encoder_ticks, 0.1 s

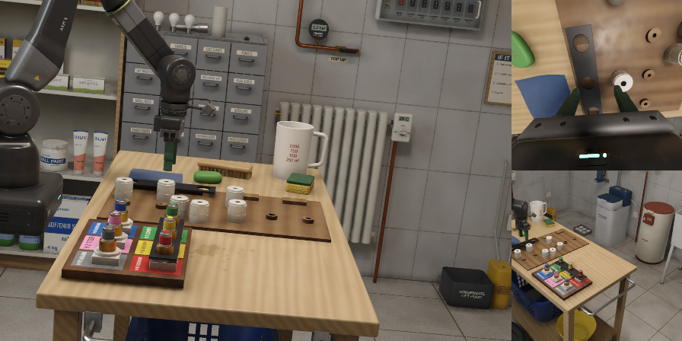R joints -22 29 108 0 43 27, 432 81 935, 0 0 -100, -7 -100 0, 64. Torso joints 476. Base. Camera 502 -1957 1447, 7 97 -24, 99 -4 10
1794,2377,3278,2043,2535,2353,64,476,0,0,2048

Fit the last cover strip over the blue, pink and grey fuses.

1761,2387,3271,2043,2532,2370,64,476,0,0,2048
